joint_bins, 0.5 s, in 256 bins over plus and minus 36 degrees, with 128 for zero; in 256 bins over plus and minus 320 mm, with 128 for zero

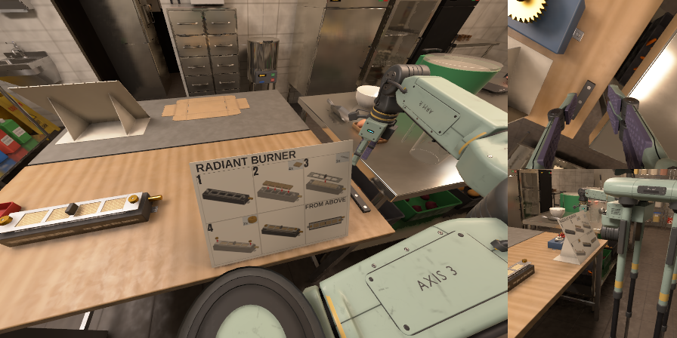R joints 81 113 -92 77 -67 93 -44, 666 -383 142, 0 0 -100, 64 -77 0, 46. Torso joints 618. Base. Camera 237 -3 529, 70 -3 -71, -4 -100 0

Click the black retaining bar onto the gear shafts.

164 122 131 167 121 116 198 98 128 128 128 128
